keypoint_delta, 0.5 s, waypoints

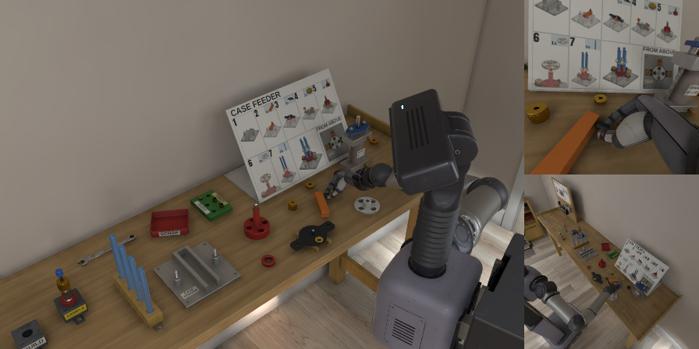R 174 1062 1314, -64 76 -10, -15 0 99, 4, tips 13 27 105, 13 50 106, 6 37 62, -8 34 55. Base. Camera 1079, -2 60 80, 100 3 0

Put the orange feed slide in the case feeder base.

R494494501509508504510509495t501513495i502487494m500500495r500500495 B500500500
